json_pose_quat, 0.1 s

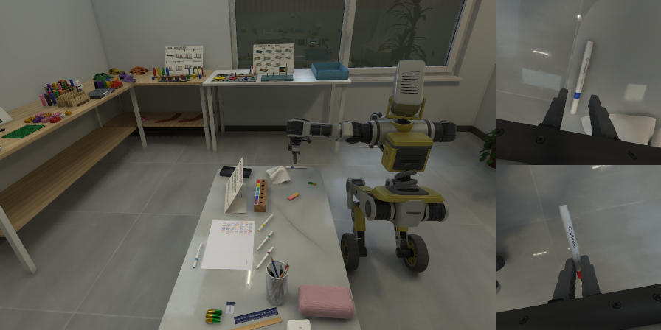R 500 -50 53, 0 0 -100, 100 2 0, 10. L 282 484 55, 0 0 -100, -100 3 0, 33. Base. Camera -1324 645 919, 87 8 -49, 7 -100 -4
{"right": {"position": [0.500, -0.050, 0.053], "rotation": [0.000, 0.700, 0.715, -0.001], "gripper": 0.010}, "left": {"position": [0.282, 0.484, 0.055], "rotation": [0.002, -0.695, 0.719, 0.000], "gripper": 0.033}, "base": [0.000, 0.000, 0.000]}

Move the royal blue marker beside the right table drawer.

{"right": {"gripper": 0.000}, "left": {"position": [0.281, 0.484, 0.030], "rotation": [0.001, -0.695, 0.719, 0.000]}}
